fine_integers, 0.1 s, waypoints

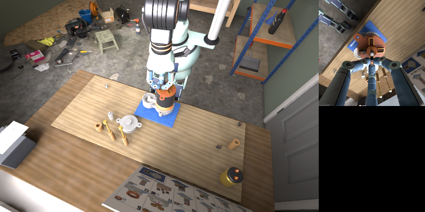R 408 87 1013, 0 4 -100, 97 25 1, 6, tips 0 -11 147, 10 6 147, -9 5 146. Base. Camera 782 206 1438, -54 -17 -82, -36 93 4
40828,8669,101280,-19107,-24662,-515,615,0,-1118,14674,1040,558,14679,-880,524,14563,0,0,0

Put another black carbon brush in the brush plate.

40821,8679,100671,-19108,-24664,-515,0,100,-123,14177,93,-481,13976,-441,223,14329,-71,3,0
